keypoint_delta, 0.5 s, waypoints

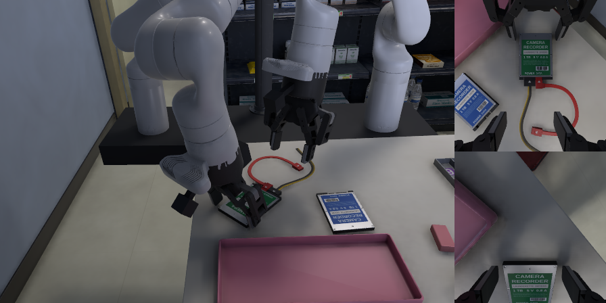R -7 416 475, 18 97 19, -72 0 69, 82. L 105 354 573, -15 98 -15, -72 -1 70, 64. Camera 437, -2 53 85, 100 5 0

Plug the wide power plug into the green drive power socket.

R487450487503499496496499503 L509458510488501515518499486
